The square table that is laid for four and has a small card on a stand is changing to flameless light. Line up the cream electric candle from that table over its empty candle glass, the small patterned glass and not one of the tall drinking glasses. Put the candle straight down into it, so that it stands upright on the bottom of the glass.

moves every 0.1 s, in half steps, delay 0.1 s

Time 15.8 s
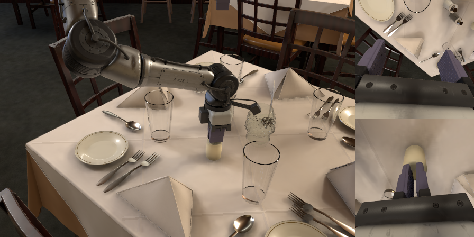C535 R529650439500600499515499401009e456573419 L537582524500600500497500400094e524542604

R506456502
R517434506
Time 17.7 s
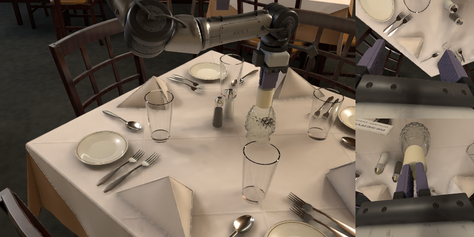C535 R564617457500600500515500401009e486567433 L537582524500600500497500400094e524542604

R500542500
R500550500497500501500
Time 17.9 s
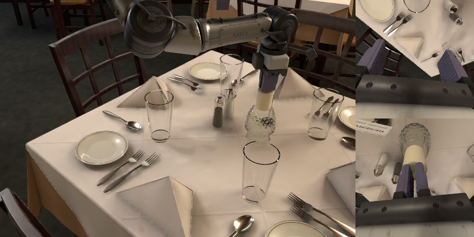C535 R564620457500600501515500401009e486568434 L537582524500600500497500400094e524542604

R500554500
R500552500
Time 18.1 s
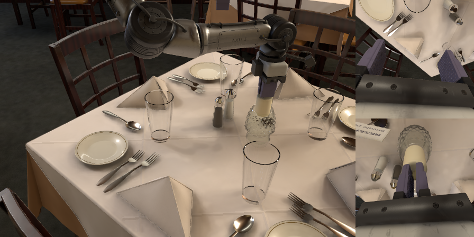C535 R564625457500600500515500401009e486569435 L537582524500600500497500400094e524542604

R498548499
R500544500
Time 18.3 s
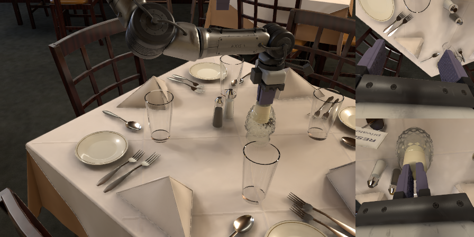C535 R565631457499600500515500401009e486571438 L537582524500600500497500400094e524542604

R500538500
R500530500
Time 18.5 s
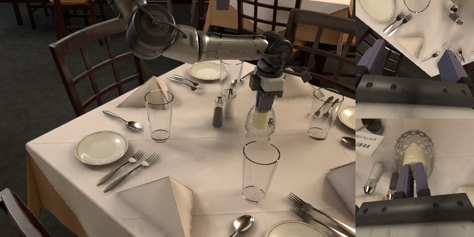C535 R564636457499600500515500401009e487572440 L537582524500600500497500400094e524542604

R500526500
R500524500
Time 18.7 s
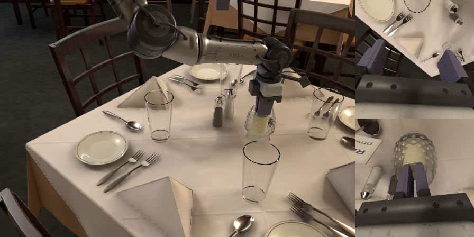C535 R564640457499600499515500401009e487573441 L537582524500600500497500400094e524542604

R500522500
R500520500
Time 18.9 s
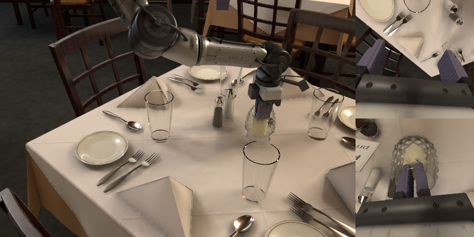C535 R564643457500600499515500401009e487573443 L537582524500600500497500400094e524542604

R502516501
R500510500
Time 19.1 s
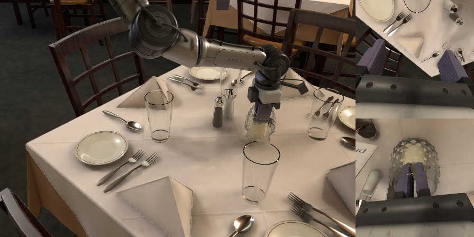C535 R564645457500600500515500401009e488574444 L537582524500600500497500400094e524542604

R500504500
hold
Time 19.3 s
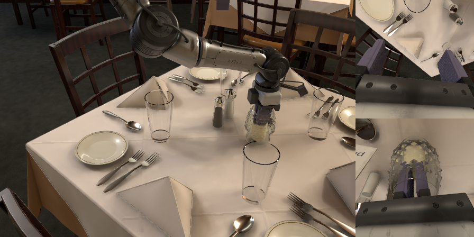C535 R565646457500600500515500401009e488574445 L537582524500600500497500400094e524542604

hold
R501500498500500500504
hold
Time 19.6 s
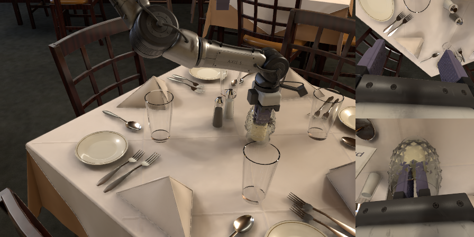C535 R564647457500600499515500401009e488574445 L537582524500600500497500400094e524542604

R500498500
R500490500
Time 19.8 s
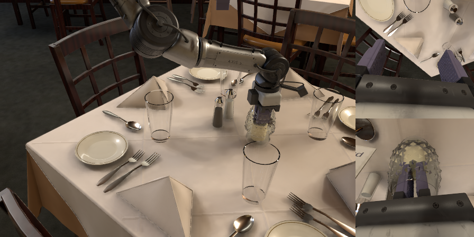C535 R564647457500600499515500401012e488574445 L537582524500600500497500400094e524542604

R500480500
R500468500
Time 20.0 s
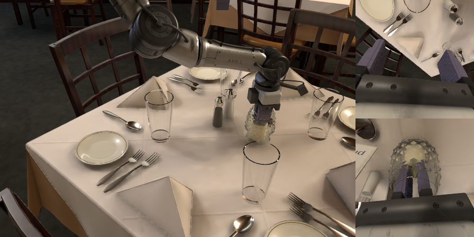C535 R564645457500600499515500401013e488574444 L537582524500600500497500400094e524542604

R500458500
R500446500
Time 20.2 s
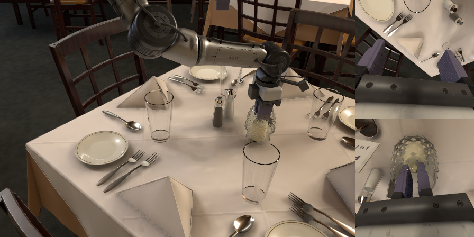C535 R564641457500600499515499401013e487573442 L537582524500600500497500400094e524542604

R500436500500500500540
R502428501502500501540e497480470
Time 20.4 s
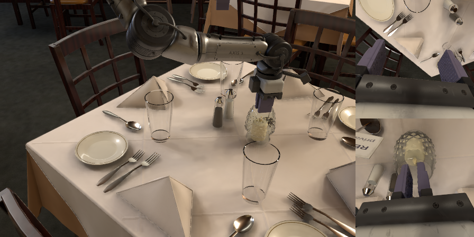C535 R564635457500600499515499401013e486572440 L537582524500600500497500400094e524542604

R502426501502500501540e499478470
R501432498500500500540e502480475
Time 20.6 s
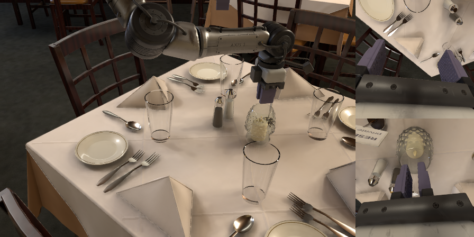C535 R565627457500600500515500401019e486570436 L537582524500600500497500400094e524542604

R500442500500500500540
R500456500500500500540
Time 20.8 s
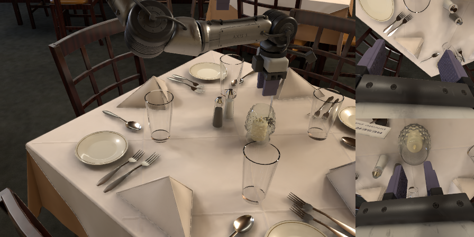C535 R564619457500600500515500401037e486568434 L537582524500600500497500400094e524542604

R500470500500500500540
R500484500500500500540
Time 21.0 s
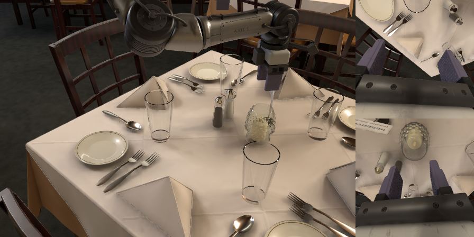C535 R564615457500600500515500401055e486567432 L537582524500600500497500400094e524542604

R500496500500500500535
hold
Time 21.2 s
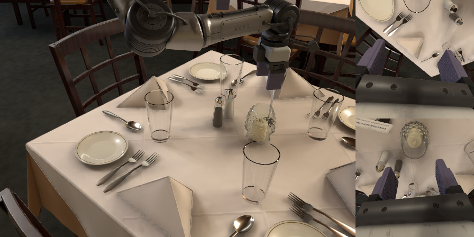C535 R565613457500600500515500401073e486566432 L537582524500600500497500400094e524542604

hold
hold
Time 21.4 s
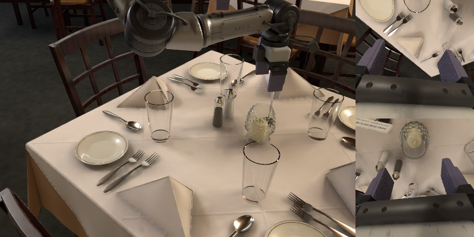C535 R564614456500600500515500401091e486566432 L537582524500600500497500400094e524542604

hold
hold
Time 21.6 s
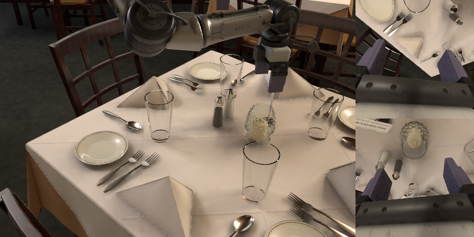C535 R564614456500600500515500401094e486566432 L537582524500600500497500400094e524542604

hold
hold
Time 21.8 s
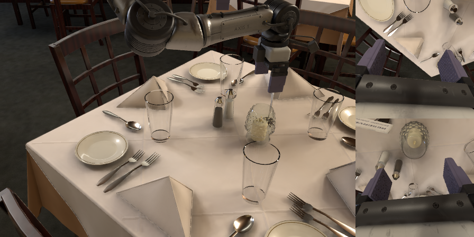C535 R564614456500600500515500401094e486566432 L537582524500600500497500400094e524542604

hold
hold
